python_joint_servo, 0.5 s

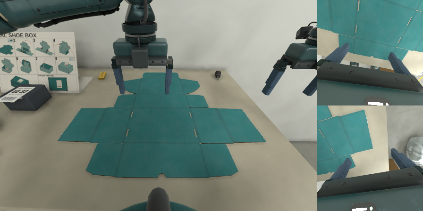R joints 132 65 -112 95 -71 104 -149, 429 -371 185, 0 1 -100, -1 -100 -1, 110. L joints 118 20 -91 92 -63 97 -107, 415 36 199, 0 0 -100, 0 -100 0, 110. Torso joints 244. Base. Head 0 39. Camera 115 -1 383, 78 0 -63, 0 -100 0
right.servo_j([2.295, 1.127, -1.953, 1.667, -1.238, 1.811, -2.607])
right.gripper.move(0.110)
left.servo_j([2.065, 0.348, -1.595, 1.603, -1.099, 1.697, -1.862])
left.gripper.move(0.110)
torso.move(0.244)
base.move(0.000, 0.000, 0.000)
head.move(-0.001, 0.680)

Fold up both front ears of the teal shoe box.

right.servo_j([2.295, 1.127, -1.954, 1.666, -1.239, 1.810, -2.608])
left.servo_j([2.065, 0.346, -1.595, 1.602, -1.100, 1.697, -1.862])
base.move(0.010, -0.009, -0.004)
